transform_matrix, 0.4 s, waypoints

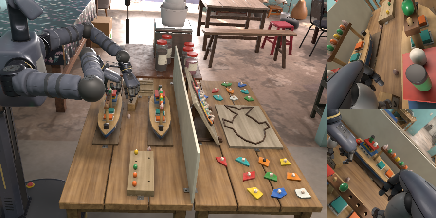R 434 -22 201, 1 1 -100, 98 18 1, 15, tips 15 25 124, 16 68 126, 7 42 71, -10 39 63, -22 39 57. L 514 156 79, -1 0 -100, -43 90 0, 18, tips 15 -23 125, 15 -70 126, 6 -43 74, -10 -40 66, -21 -39 60. Camera 467 -1463 914, 13 87 -48, 99 -11 6
right matrix: -0.179 0.984 0.010 0.434 0.984 0.179 0.011 -0.022 0.009 0.012 -1.000 0.201; gripper: 0.015; thumb: 0.015 0.025 0.124; index: 0.016 0.068 0.126; middle: 0.007 0.042 0.071; ring: -0.010 0.039 0.063; little: -0.022 0.039 0.057
left matrix: -0.902 -0.431 -0.006 0.514 -0.431 0.902 -0.002 0.156 0.006 0.001 -1.000 0.079; gripper: 0.018; thumb: 0.015 -0.023 0.125; index: 0.015 -0.070 0.126; middle: 0.006 -0.043 0.074; ring: -0.010 -0.040 0.066; little: -0.021 -0.039 0.060

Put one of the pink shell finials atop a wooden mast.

right matrix: -0.180 0.984 0.006 0.454 0.984 0.180 0.006 -0.116 0.005 0.007 -1.000 0.183; gripper: 0.016; middle: 0.007 0.043 0.073; ring: -0.010 0.039 0.066; little: -0.021 0.039 0.060
left matrix: -0.902 -0.431 0.001 0.514 -0.431 0.902 -0.002 0.100 0.000 -0.002 -1.000 0.072; gripper: 0.011; thumb: 0.016 -0.027 0.124; index: 0.016 -0.066 0.125; middle: 0.006 -0.044 0.074; ring: -0.010 -0.041 0.065
